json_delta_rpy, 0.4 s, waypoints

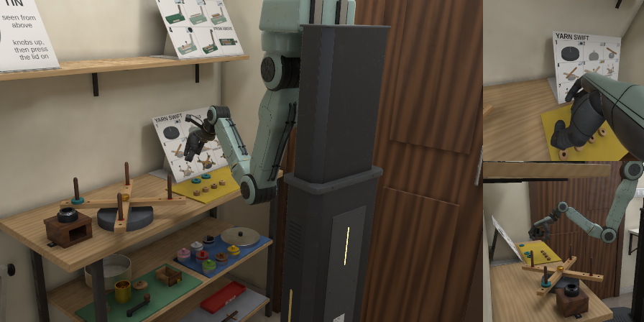R 647 -15 966, 19 38 -91, 89 -45 0, 31, tips 21 22 130, 22 91 132, 8 52 89, -14 49 79. Base. Camera -822 855 1504, 75 -59 -30, -61 -79 2

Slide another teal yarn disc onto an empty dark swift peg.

{"arm": {"position": {"x": 51.9, "y": -125.7, "z": -59.3}, "rotation": {"roll": 0.2, "pitch": -0.2, "yaw": -5.8}, "thumb": {"thumb_x": 0.0, "thumb_y": 0.1, "thumb_z": 0.0}, "index": {"index_x": 0.0, "index_y": 0.1, "index_z": 0.1}, "middle": {"middle_x": 0.0, "middle_y": 0.6, "middle_z": -0.5}, "ring": {"ring_x": 0.0, "ring_y": 0.0, "ring_z": 0.1}}, "base": {"forward": -0.1, "left": 0.0, "turn_left": 0.0}}
